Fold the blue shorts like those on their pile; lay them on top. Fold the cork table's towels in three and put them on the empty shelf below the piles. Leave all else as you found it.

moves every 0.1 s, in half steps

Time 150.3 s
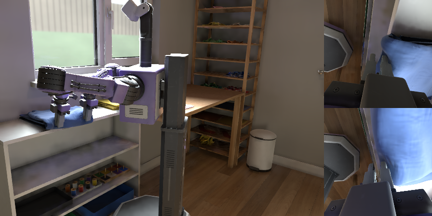C515 R405615599481597515424476561014e428556673 L379615569481597515424475560014e409542481

R503488499503500503509 L501488498503500503509
R506476496506500507517 L505476493506500507517
R510468493509500510500 L506466492509500510500
R512466492510500513509 L509466491509500510509
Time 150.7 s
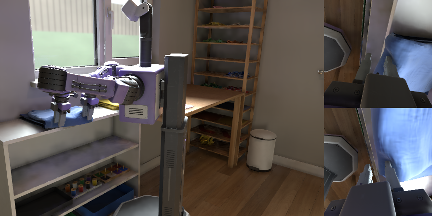C515 R406612598478596518425471560031e428552672 L379612568477596518425471560031e412541478

R512466492510500513500e495460478 L508466492509500510500
R511466494510500511517e495460476 L508466492510500513517
R503466499511500514500e498458475 L501466498512502516500
R495466507516500518516e500452476 L492466503515502520517
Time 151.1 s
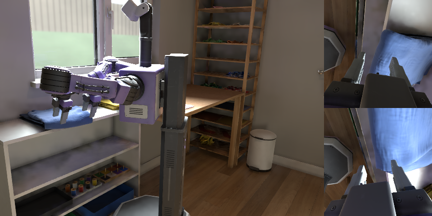C515 R408605597470592524428461558057e427544667 L380605567469592524428461558057e417541473

R491466511517500521500e502452475 L487468505517500521500
R488468512519500522517e503452473 L486468507519500522516
R488468512518500523500e506452472 L486468507519500522500
R489470510517500521500e508454473 L486468507517500521500
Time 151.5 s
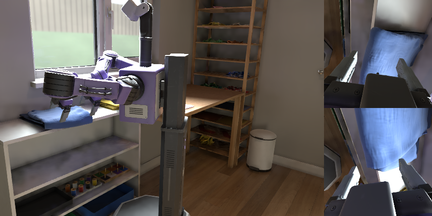C515 R406599599457584534435445552090e428535663 L377599568457584534435445552090e421543468

R495478507511500514500e506468481 L491478505511500514500
R498490504
hold
hold
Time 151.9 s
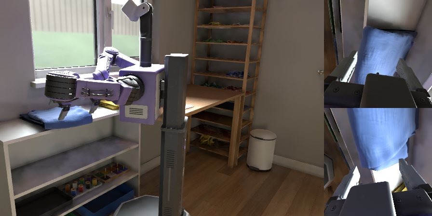C515 R405596600452579538438439549090e428531660 L376596568452579538439439549090e423544466

hold
R496522500 L496522500
R491546500 L490544502
R487564501e483546495 L485560504
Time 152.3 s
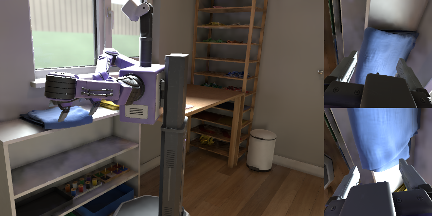C515 R405600600452579538438439549090e427534660 L376600568452579538438439549090e422545467

R487562501e484550493 L485560504
R488552503e487548499 L486550507
R488540508 L487540510
R486534511 L486534511
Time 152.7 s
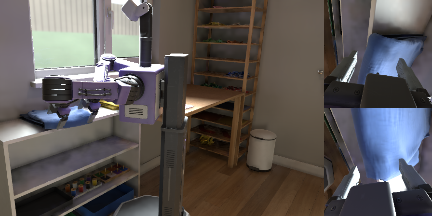C515 R402610601452579539438439549090e425542660 L373610570452579538438439550090e418548469

R485530513499500502490 L486530511500500500490
R487516510 L487516510
R490502509500500500488 L490502507500500500488
R492492508 L493492506
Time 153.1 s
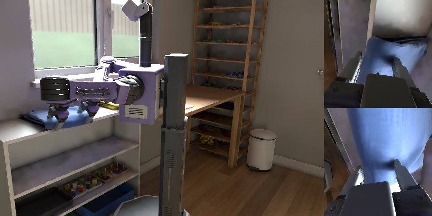C515 R399614603452579538439439549070e425545662 L370613571452579538438439550070e416549471

R492492508500500500490 L492490508500500500490
R492492508 L492490508
R492492508500500500490 L492492508500500500490
R493490506 L492492508e495502507
